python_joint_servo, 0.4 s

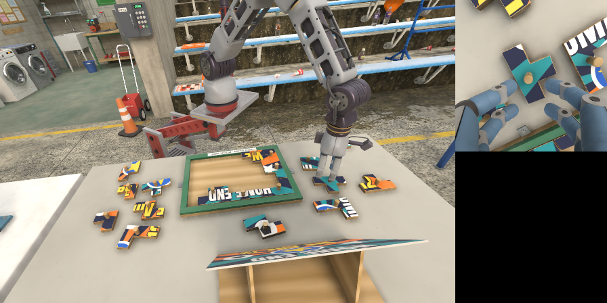R joints 21 44 97 1 40 61, 832 -206 858, -1 1 -100, 14 -99 -1, 34, tips 19 -25 147, 18 26 147, -18 25 147, -18 -25 147. Torso joints 414. Base. Camera 872 -768 1335, -48 63 -61, 83 55 -8
arm.servo_j([0.359, 0.760, 1.691, 0.010, 0.699, 1.061])
arm.gripper.move(0.034)
arm.move_thumb(0.019, -0.025, 0.147)
arm.move_index(0.018, 0.026, 0.147)
arm.move_middle(-0.018, 0.025, 0.147)
arm.move_ring(-0.018, -0.025, 0.147)
torso.move(0.414)
base.move(0.000, 0.000, 0.000)

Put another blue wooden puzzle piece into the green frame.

arm.servo_j([0.352, 0.783, 1.699, 0.011, 0.667, 1.076])
arm.gripper.move(0.022)
arm.move_thumb(0.019, -0.018, 0.147)
arm.move_index(0.018, 0.018, 0.147)
arm.move_middle(-0.018, 0.017, 0.147)
arm.move_ring(-0.018, -0.017, 0.147)
